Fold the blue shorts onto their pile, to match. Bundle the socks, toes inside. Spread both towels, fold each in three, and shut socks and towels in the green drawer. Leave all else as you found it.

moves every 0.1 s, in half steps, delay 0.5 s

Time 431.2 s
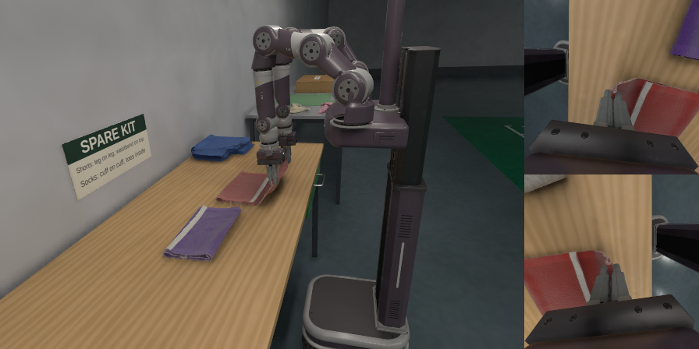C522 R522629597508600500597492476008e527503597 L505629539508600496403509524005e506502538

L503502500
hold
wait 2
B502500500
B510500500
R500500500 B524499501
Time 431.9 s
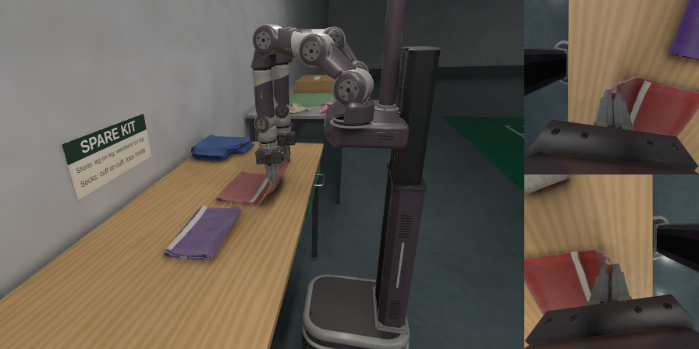C522 R522629597509600500597492476008e527503597 L505629539508600496403509524005e506502538

B538498501
B547498501
R490502503500500497500 B551498501
B548498501
B540498501
B527499501
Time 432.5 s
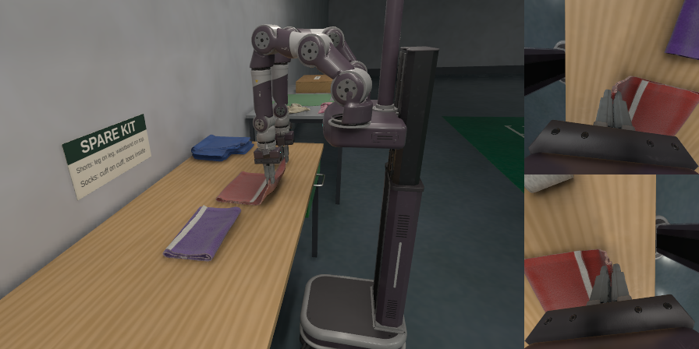C522 R517628598508600501597493476008e517503599 L499628540507600496403508524005e497502540

B512500500
hold
hold
hold
R496502502
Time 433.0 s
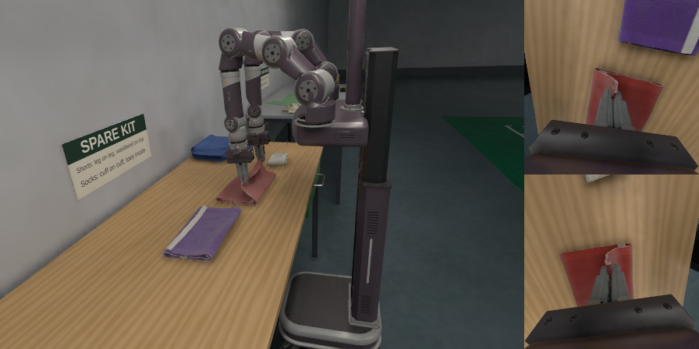C522 R491629606510600500597491477008e496503605 L474629547508600496403509523005e476502546

hold
hold
hold
hold
R496502502500500497500 L497502500500500497500
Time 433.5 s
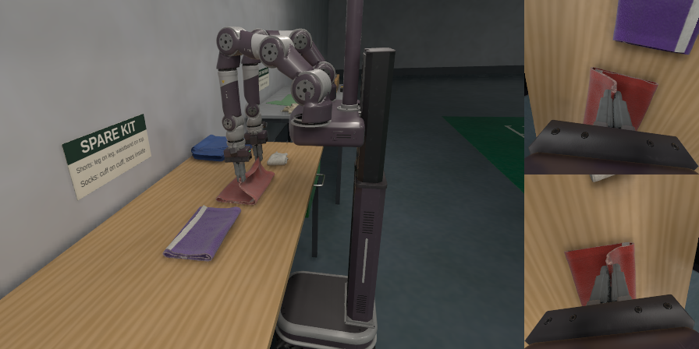C522 R491628605509600500597492477008e495503606 L474629547508600496403508523005e475502546

R488506506499500494500 L489506504498500493500
R481510508500500490500 L482510506495500491500
R478514508500502487500 L479514507494500488500
R474516510500502484500 L478516506493500487500
R474518510498500483500 L477516507493500487500
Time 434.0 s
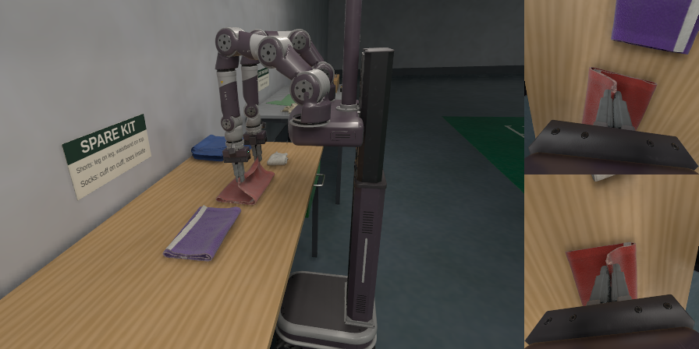C522 R490629606509600500597491477008e495504606 L474629547508600496403509523005e475503546

R475520509499500482500 L477520507492500484500
R478524508499500482500 L481526505494500482500
R479526507499500482500 L481528505492500484500
R481528505498500483500 L483526505492500484500
R483528505498500486500 L485526503494500485500
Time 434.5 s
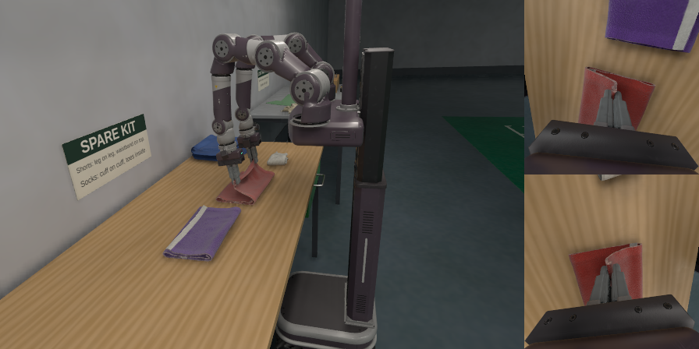C522 R484633608521598500595479476008e489511608 L468633549519598490405520523005e471509547

R486526505499500489500 L488526503496500489500
R488518503 L488520503
R488510503502500501500 L486512505
R493504502 L493504502500500503500
R498500499500500503500
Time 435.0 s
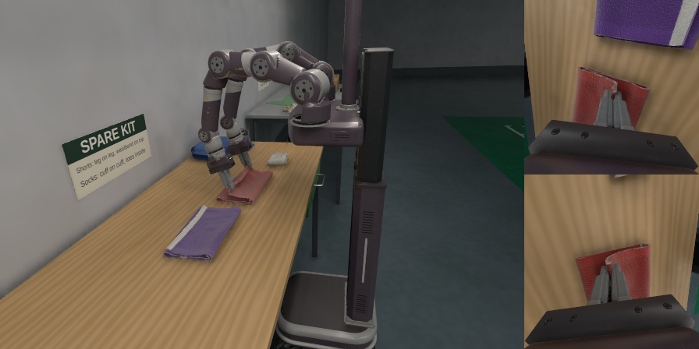C522 R478640610538593498590463476008e483525610 L462640551534593484409537521005e466523548

hold
hold
R496500502499500502505 L496498499502500501510
R490500503499500504516 L490498503503500502520
R486498505501502506500 L483496505503500502500
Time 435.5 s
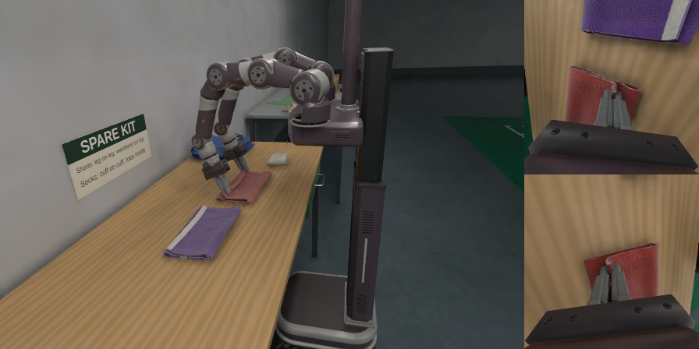C522 R475644611541591498589460476008e482529610 L459644551536592482410539520005e465528548

R481496505501502508510 L479496504503500505510
R477494507500500510500 L476494504505500509500
R474492507500500510503 L475492506504500511503
R475490506500500510500 L474492507505500509500
R477490507500500510503 L474492507505500509503
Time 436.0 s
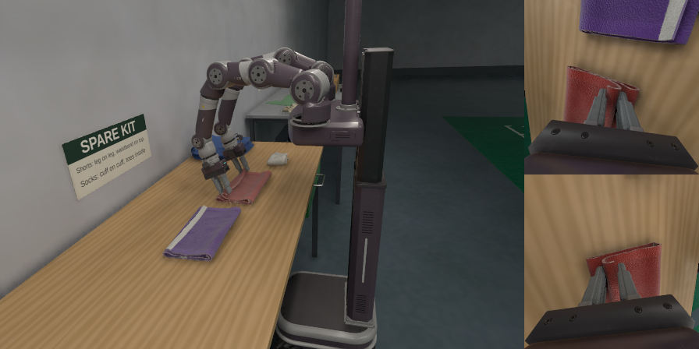C522 R473644611539592498589462476024e482529611 L457644552535592484410538521025e465528548

R477490507500500510500 L475490506504500508500
R478488506501500511503 L478488506504500508500
R482484504503500510500 L481482505504500508500
R488478503501500508503 L488476503503500510505
R488474503500500510500 L489474501503500510500
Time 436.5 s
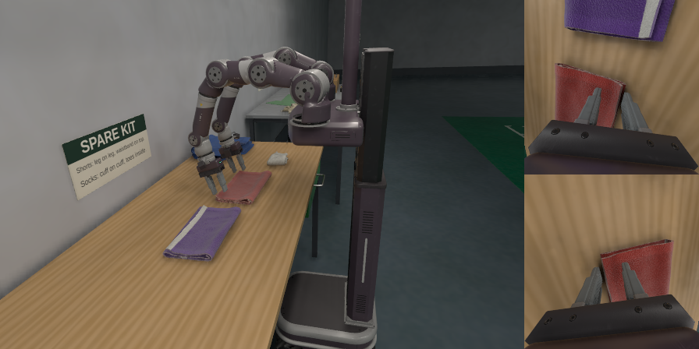C522 R466642613531595498592470476040e483527612 L450642554528595488407530522041e464526547

R488474503500500510500 L488474503505500509503
R490476503501500508500 L489476504504500508500
R490478503501500508503 L492478501502500507500
R493482502501500506500 L492482501503500505500
R494486501501500506500 L494488501502500504500
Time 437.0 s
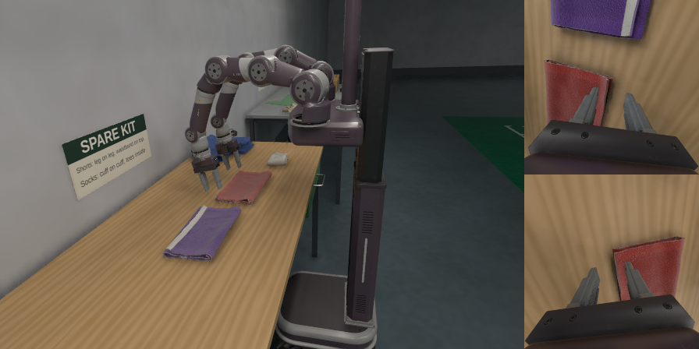C522 R461638614522598498595478476046e484522613 L444638555520598491405522523046e465521546

R497492500
L503496500
hold
hold
hold
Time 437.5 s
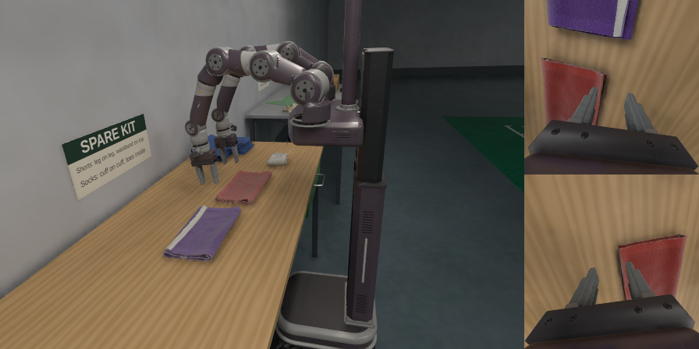C522 R458633615515599499596485476049e485517613 L441633556514599494404515524049e466516545

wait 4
B499500500
B494499500
L503496500 B487497500
B480495500
B474494500
B468493500
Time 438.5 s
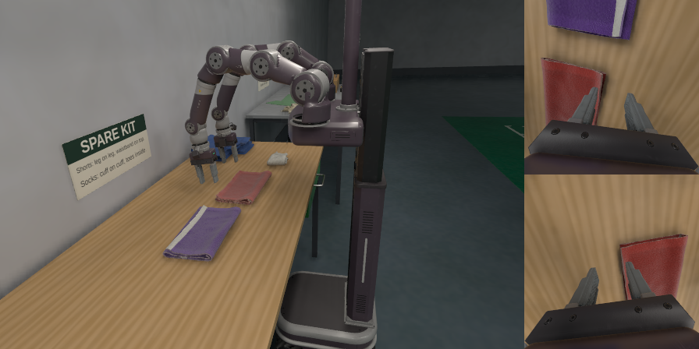C522 R457633615514599499596486476049e486517613 L441632556513599494404514524049e466515545

R503498500 B462491500
B456490499
B451489499
B446488500
B442487500
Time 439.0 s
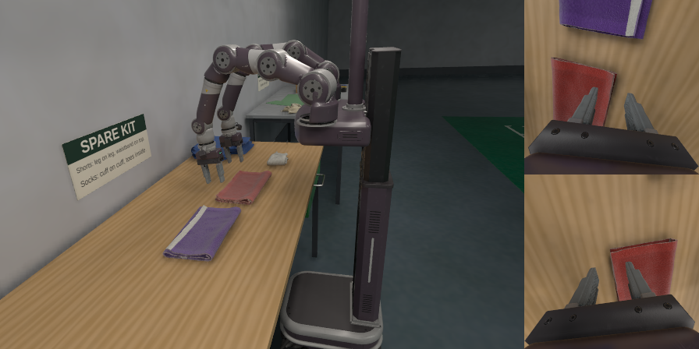C522 R467632615514599499596486476049e497516613 L451632556514599494404515524049e478515545

B438486500
B435485500
B433484500
B431484499
B429484499
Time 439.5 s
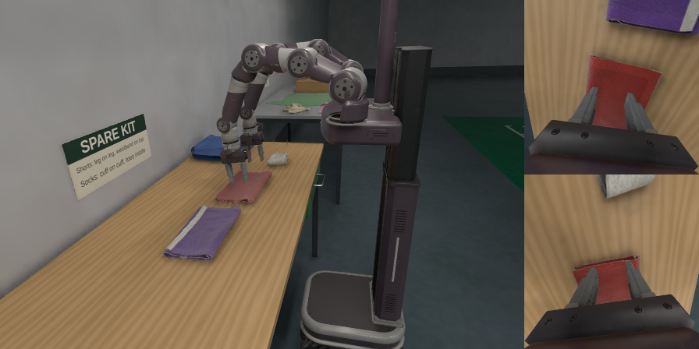C522 R494633615514599499596486475049e525516612 L478632555514599494404515524049e506515544

B429484499
B429484500
B429484500
B431484500
B433485499
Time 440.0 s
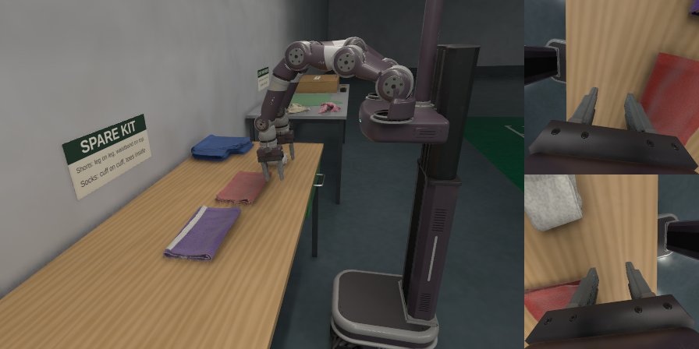C522 R531633614514599499596486475049e563516612 L515632555513599494404515524049e544515544

B436486499
B439486500
B442487500
B446488500
B451489499
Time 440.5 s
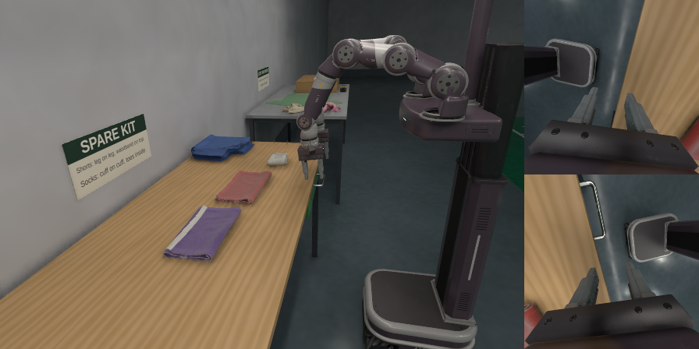C522 R570632614514599499596486475049e602517611 L554632554513599494404514524049e582515543

B457490500
B463491500
L498500499 B469493500
B474494500
B481496500
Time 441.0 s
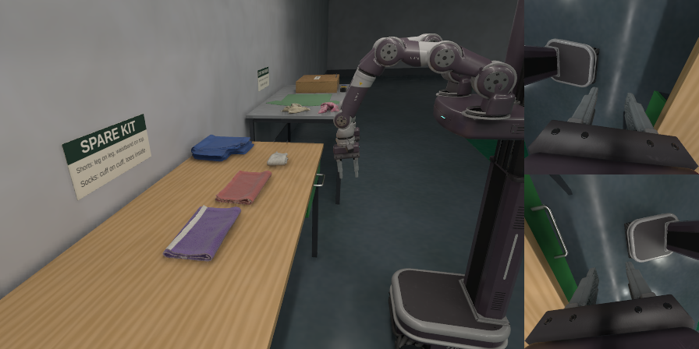C522 R603632613514599499596486475049e633517611 L586632554513599494404514524049e614515543

B488497500
B494499500
hold
hold
hold
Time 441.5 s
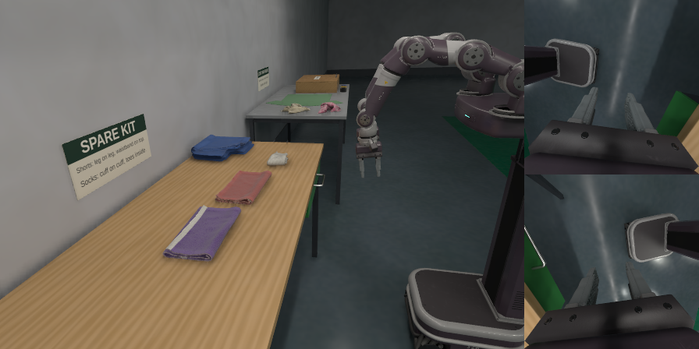C522 R621633613514599499596486475049e649517610 L604632553513599494404514524049e630516542

hold
hold
R503504500 L503504500
R500516500e499522502 L500516500e498522499
R500532500e500536500 L500532500e500536500
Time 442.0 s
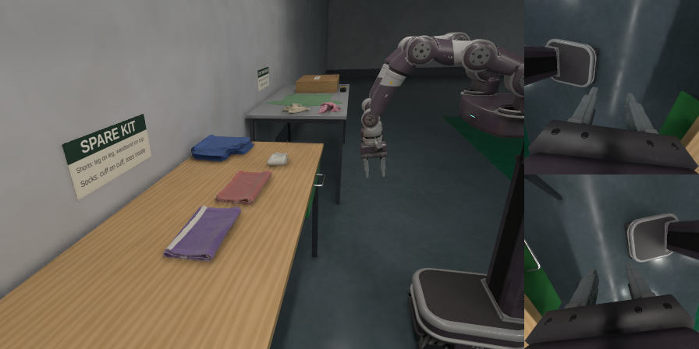C522 R623633613514599499596486475049e651517610 L606632553514599494404515524049e631515542

R503544500e500546500 L501544498e500546500
R503550500e497552500 L503550500e497554500
R503550500e497552500 L503550500e497552500
R500542500e497546500 L501542498e497546500
R501534498e500540500 L500534500e500538500
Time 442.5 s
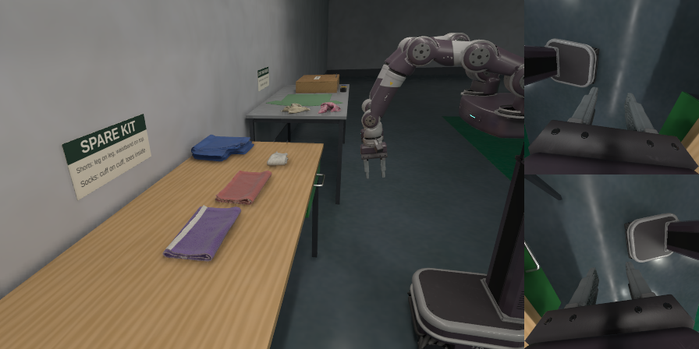C522 R623635613514599499596486475049e651521610 L606635553513599494404514524049e631520542

R501536498e500542500 L503536500e500542500
R503540500e500544500 L503540500e500544500
R502540501e499544502 L501540498e500544500
R500540500e499544502 L500538500e500544500
R501538498e500542500 L500536500e500542500
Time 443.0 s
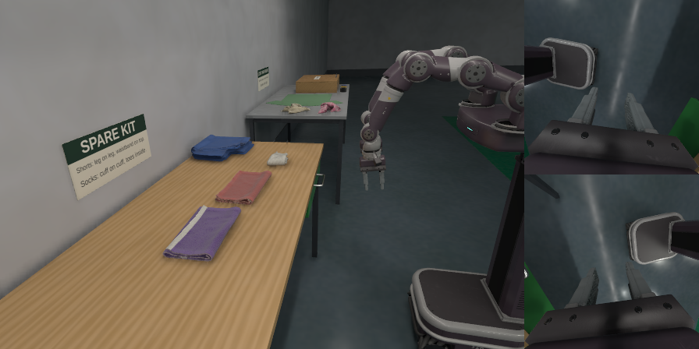C522 R623648613514599499596486475049e651533610 L606648553514599494404515524049e631532542

R503528500e503534500 L503528500e501534498
R503514500 L503514500
L503504500
hold
hold
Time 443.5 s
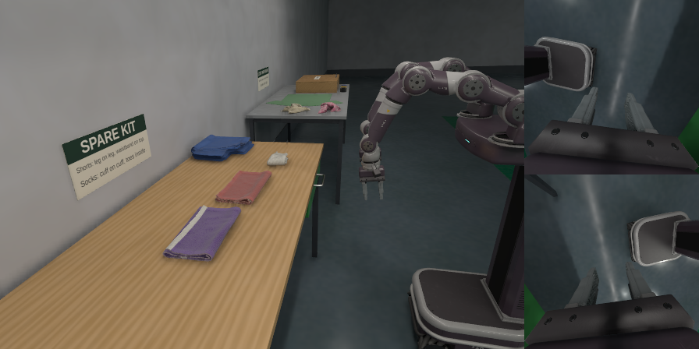C522 R623660613514599499596486475049e651544610 L606659553513599494404515524049e631543542

hold
R500498500 L501498498
R491500505501500506500 L497490498500500503500
R480502512503500512500 L494482495502500504500
R470502522502500520500 L492472494502500507500
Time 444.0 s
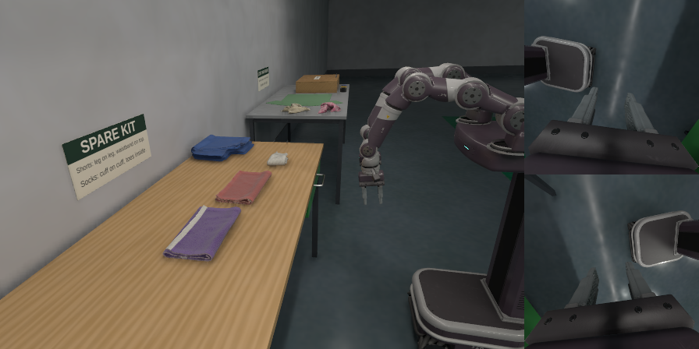C522 R623662613514599499596486475049e651546610 L606662553513599494404514524049e631545542

R459502529504498524500 L488466493504500508500
R454504533506498528500 L485460490504500508500
R451504533507500531500 L483456489504498511500
R447504535505500532500 L483456489504498511500
R449502536505498532500 L483458489505500509500
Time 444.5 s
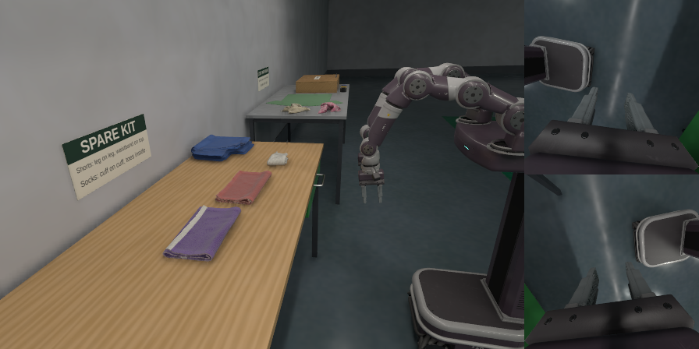C522 R619663615506600500597494475049e651546612 L605659552510599495404511525049e632542541

R457504532507500531500 L482460491504500508500
R462504529508500532500e515526510 L483464492503500510500e504488495
R466504524508500532500e540544501 L481466492503500510500e504490495
R470504522508500532500e565562495 L482468491503500510500e502492494
R472502523509500530500e576574491 L482466491503500510500e501490496
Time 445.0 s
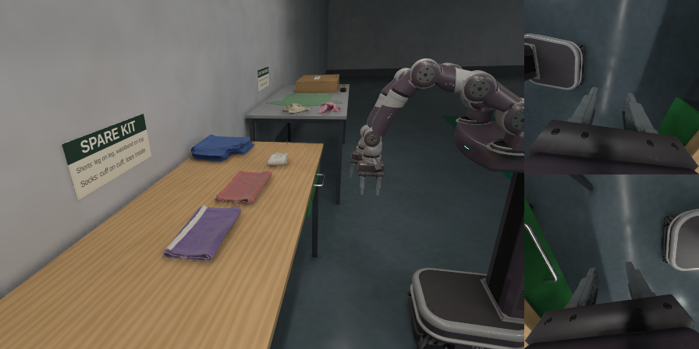C522 R605665625479598504595521477049e652549616 L600648550501600500403501524049e635532536

R472502523509500530500e576582491 L482466491503500510500e501490496
R472502523509502530500e570586491 L481468492504500511500e501490496
R477502520507500531500 L482470494504500511500
R483502512506500528500e539558495 L487478495503500510500e504490495
R490504510508502522500e527544495 L491486495502500507500
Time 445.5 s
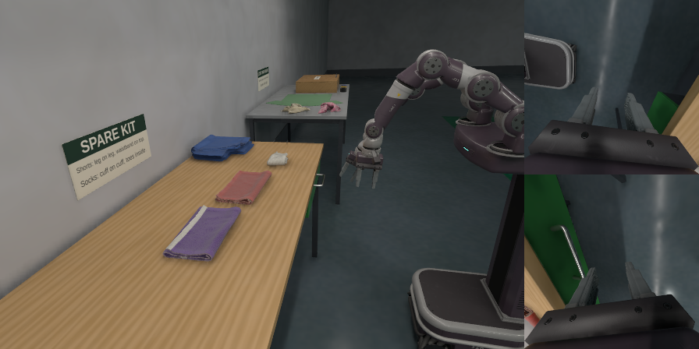C522 R595667631453588511585548479049e664561616 L595639548493600502403493524049e638525533

R494502508508502519500e510526497 L492490497501500506500e501500498
R494504508508500522500 L490486497502500507500
R489504507507500526500e495524503 L487484497503500510500e501496498
R489506507507500531500e486526505 L485484496503500510500e504492495
R489506507508500532500 L485484496503500510500
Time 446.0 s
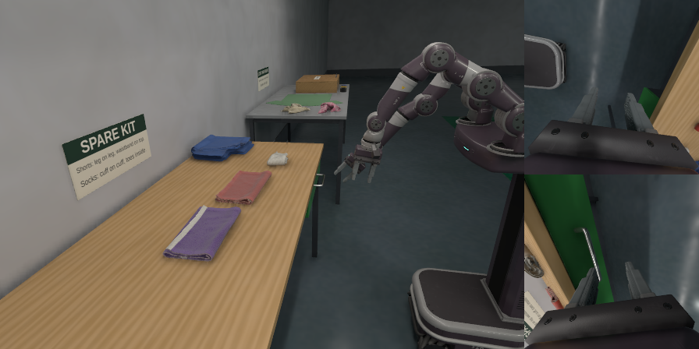C522 R589668636433573516570569482049e676578615 L590633546485599505404484524049e640521531

R492506504507500531500e493540502 L491486495501500508500e501498498
R493502502508500529500 L497492498501500506500
R494502501509500530500e489546501 L501494498e499500502
R496504499508500532500 L501494498502500501500
R497504500507500531500e492552501 Le497500500
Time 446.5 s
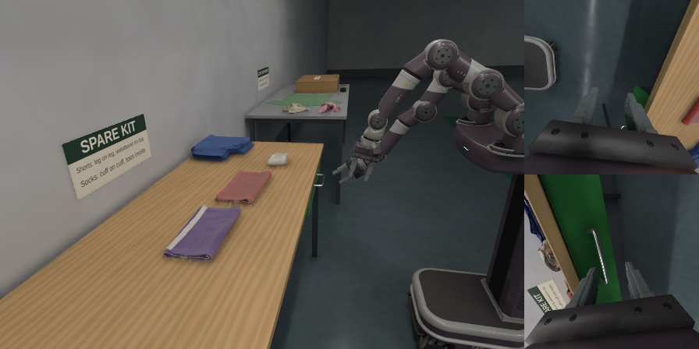C522 R586670638418553521552585488049e675585616 L586629546477597507406476523049e641519529

R497504500506500528500 L503496500
R500502500506500522500e492542501 Le497500500
R500500500505500517500 L503496500
R500498500503500510500 L501498498500500503500
hold
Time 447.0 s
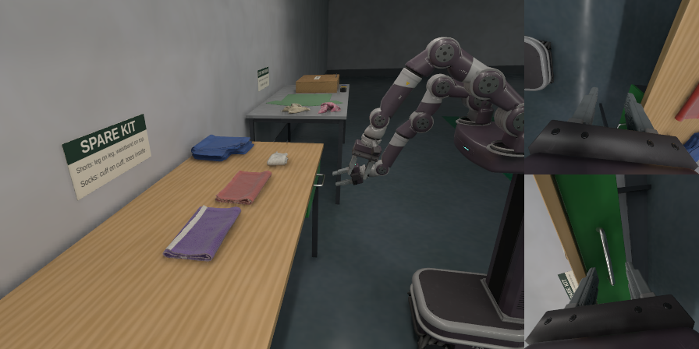C522 R583671639407527523526596494049e673597616 L585628545474596508407473523049e642517529

L503498500500500500500
hold
R501498498500500500497
R494500501502500501497
R488500503500500503497
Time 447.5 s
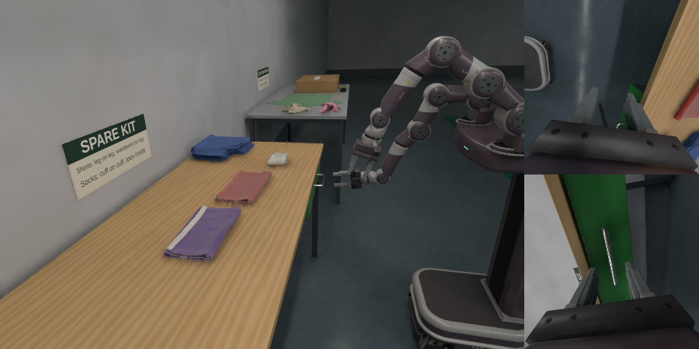C522 R583672639404514524514599497049e673604616 L585627545473596508407472523049e642517529

R478500506e482512504 Le499502502
R469502507500500503496e475514506 Le499502502
R463502509e476522504 Le497502500
R460502509500500503500e479526504 Le497502500
R460502509e479526504 Le497502500
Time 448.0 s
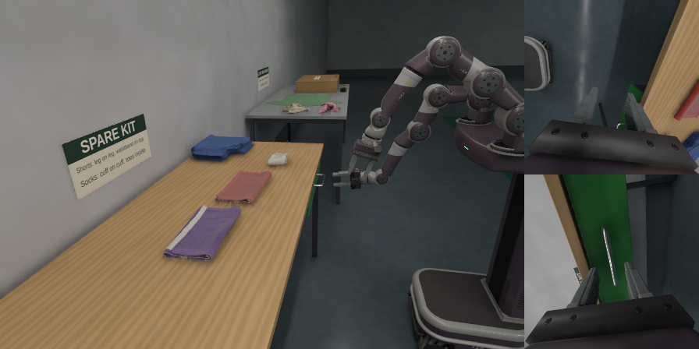C522 R581672639404513524513599497043e672606616 L586627545474596508407472523049e642517529

R464504507e483526502 Le499502502
R469502507e489522501 Le499502502
R478500506e492518501
R488498503e497512500 Le500506500
Re498506499
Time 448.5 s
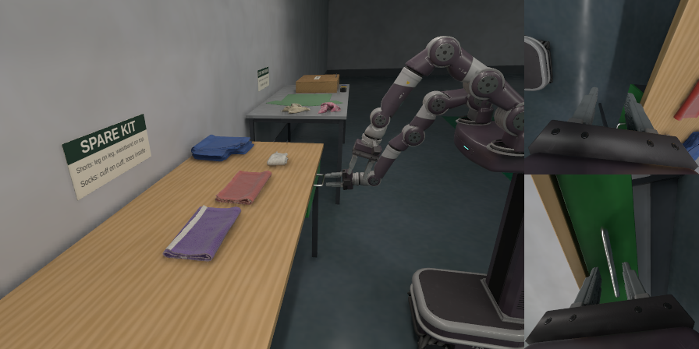C522 R571673641404510524510599498039e666611618 L585627545474596508407472523049e642517529

hold
hold
hold
hold
hold
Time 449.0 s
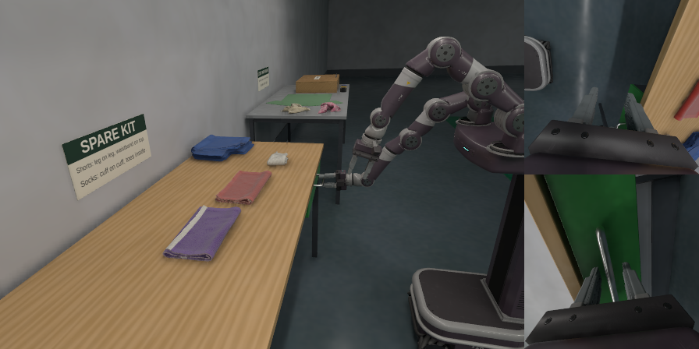C522 R565674643404511524510599498039e665615618 L585627545474596508407472523049e642517529

hold
R503494500
hold
hold
R501498498500500500460
R501498498
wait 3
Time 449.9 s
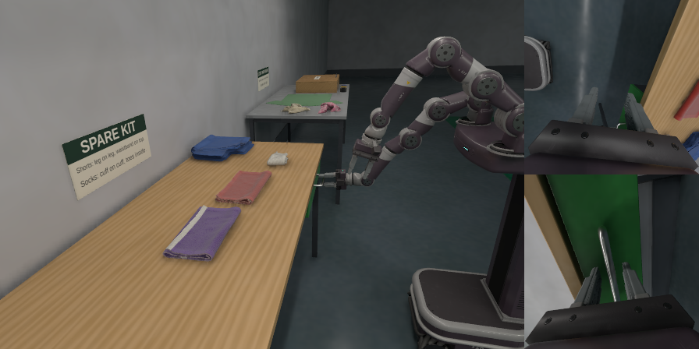C522 R565673643404511524510599498039e665614618 L586627545474596508407472523049e642517529

hold
R503496500
R506496499
R511496499
R517496495
R522496494
R529496492
R535496492
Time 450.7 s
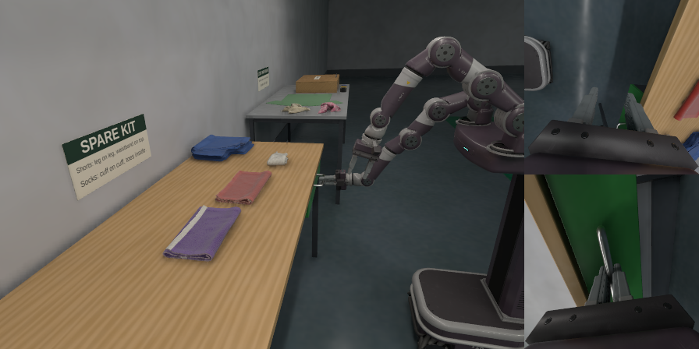C522 R565674642404511524511599497011e665614618 L585627545474596508407473523049e642517529

R539496490
R543496490
R547496489
R553496488
R554496486
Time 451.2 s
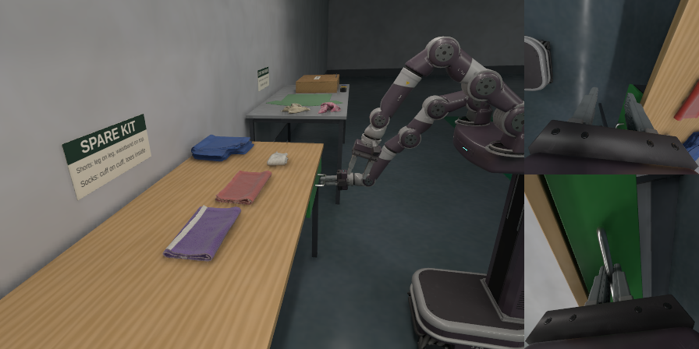C522 R568674642404511524511599497011e664611618 L585627545474596508407473523049e642517529

R554498486
R554498486
R555498488
R555498488
R555498488
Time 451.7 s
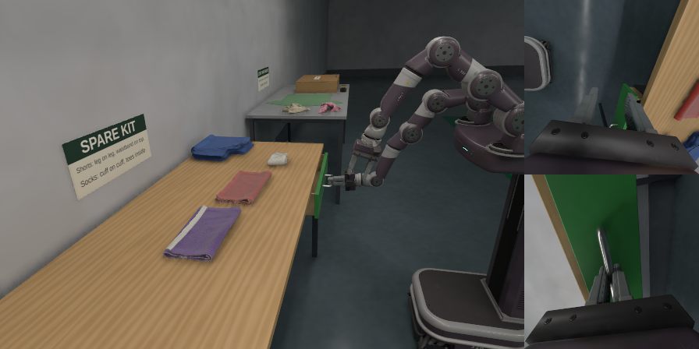C522 R578674639404511524511599497011e666605618 L585628545474596508407473523049e642517529

R557498486
R555498488
R550498488
R544498489
R540498491
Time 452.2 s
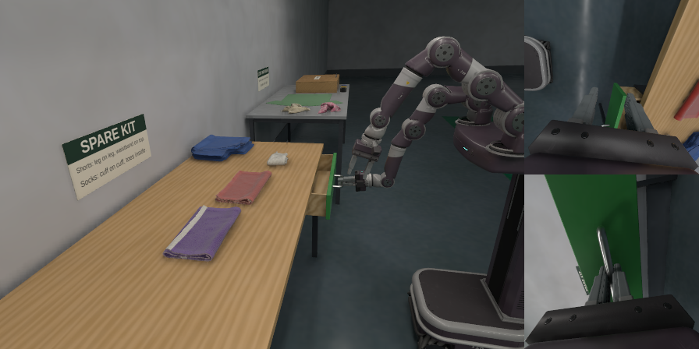C522 R590674636404511524511599497011e668602617 L585628545474596508407473523049e642517529

R533498493
R524498496
hold
hold
hold
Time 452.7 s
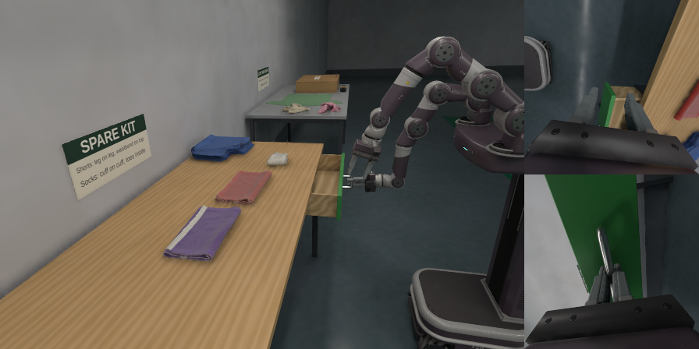C522 R601674634404511524511599497011e670600616 L585628545474596508407473523049e642517529

hold
B499500500
B498500500
B496500500
B495500500
B494500500
B494500500
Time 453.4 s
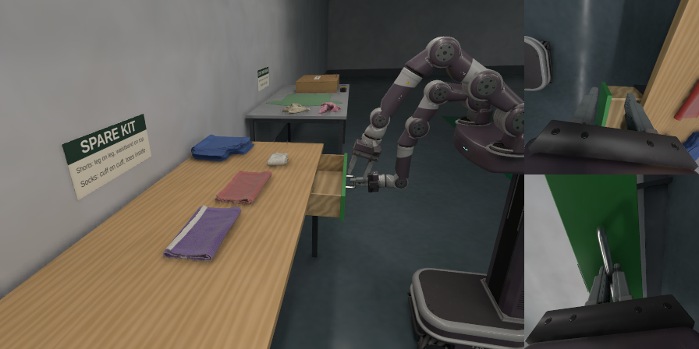C522 R603674633403511524510599498011e671600616 L585628545474596508407473523049e642517529

B493500500
B491500500
B490500500
B490500500
B489500500
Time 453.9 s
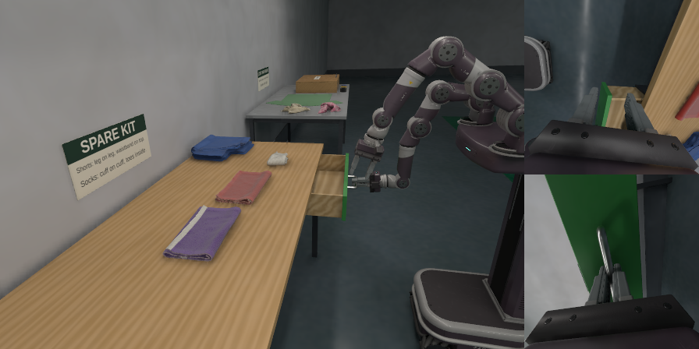C522 R605674632403511524510599498011e673600616 L588627545474596508407473523049e645517528

B488500500
B487500500
B486500500
B486500500
B485500500
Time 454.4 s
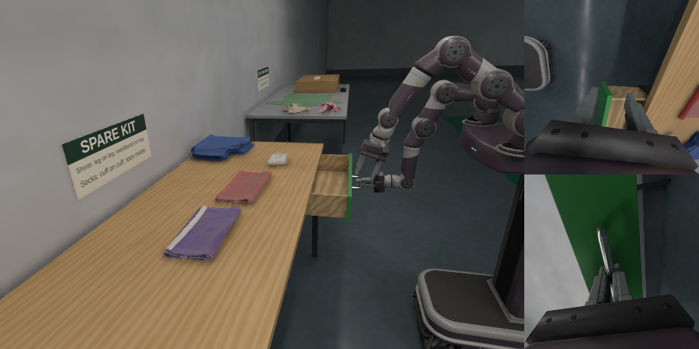C522 R610674631403511524510599498011e678600614 L593628543474596508407473523049e650517527

B485500499
B484500499
B484500500
B483500500
B483499500
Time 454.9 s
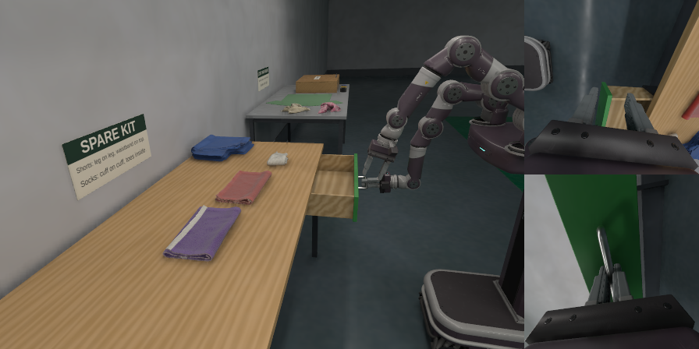C522 R617674629403511524510599498011e686600613 L600628542474596508407473523049e657517525

B483499500
B483500500
B483500500
B483500500
B483500500
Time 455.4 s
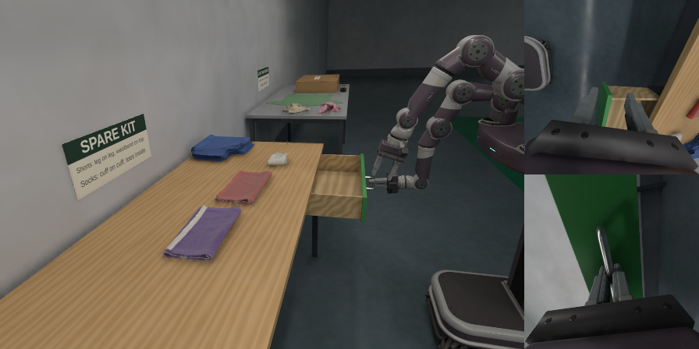C522 R626674627403511524510599498011e694600610 L609628540474596508407473523049e666517523

B483500500
B483500500
B483500500
B483500499
B484500499
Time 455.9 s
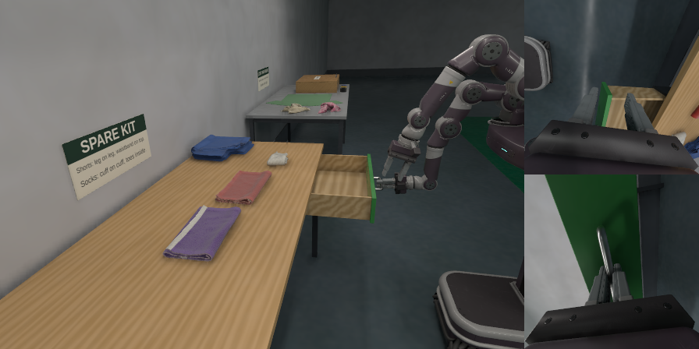C522 R635674625403511524510599498011e703600608 L618628537474596508407473523049e675517521

B485500500
B485500500
B485500500
B486500500
B487500500
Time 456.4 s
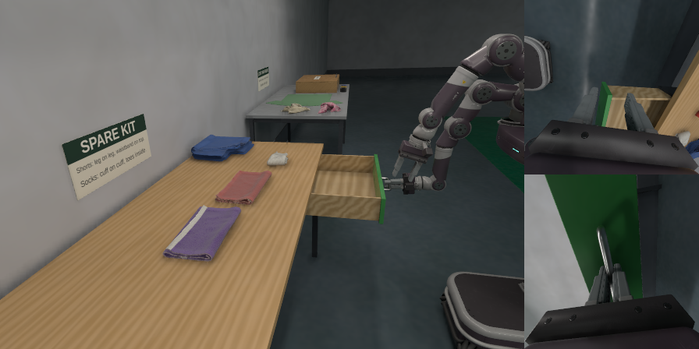C522 R644674623403511524510599498011e712600606 L627628535474596508407473523049e684517519

B488500500
B489499500
B489499500
B490500500
B491500500
